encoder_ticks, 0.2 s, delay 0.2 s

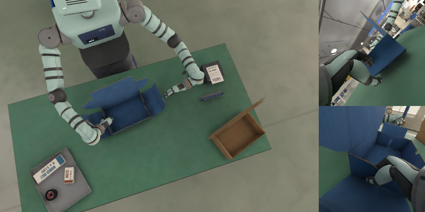R joints 70 33 -46 51 148 -122 -11, 516 -135 27, -54 -7 -84, -5 100 -6, 0, tips 10 31 104, 14 41 105, 1 42 104. L joints 35 44 -2 71 150 -100 -49, 534 267 71, 12 -65 -75, -14 74 -66, 44, tips 13 -11 104, 18 -67 105, 3 -68 106. Torso joints 194. Base. Camera 856 76 1259, -23 9 -97, 37 93 0
2847,2421,1519,2624,3728,658,1924,0,10,31,104,14,41,105,1,42,104,2450,2546,2031,2861,3749,914,1488,44,13,-11,104,18,-67,105,3,-68,106,194,0,0,2048

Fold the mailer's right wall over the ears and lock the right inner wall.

2850,2412,1514,2601,3739,645,1925,0,8,52,94,16,30,100,4,32,98,2446,2521,2037,2826,3765,902,1456,44,12,-11,104,18,-67,105,3,-68,105,194,0,0,2048
